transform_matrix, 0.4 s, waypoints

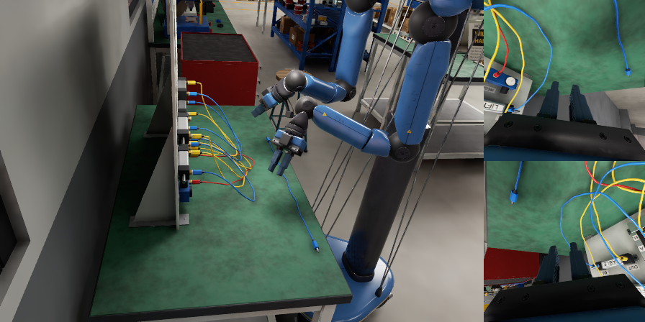R 421 -183 177, 45 -46 -76, 71 70 0, 22. L 427 179 143, 46 45 -77, -70 71 -1, 22. Base. Camera 729 1107 783, -17 -83 -54, -99 15 7
right matrix: -0.535 0.712 0.455 0.421 0.544 0.702 -0.459 -0.183 -0.646 0.002 -0.763 0.177; gripper: 0.022
left matrix: -0.542 -0.704 0.460 0.427 -0.543 0.710 0.448 0.179 -0.642 -0.007 -0.767 0.143; gripper: 0.022
base: 0.000 0.000 0.000

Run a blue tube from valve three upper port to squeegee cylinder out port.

right matrix: -0.251 0.946 0.206 0.364 0.725 0.325 -0.607 -0.208 -0.641 -0.004 -0.767 0.105
left matrix: -0.225 -0.955 0.193 0.368 -0.732 0.296 0.613 0.300 -0.643 -0.004 -0.766 0.095
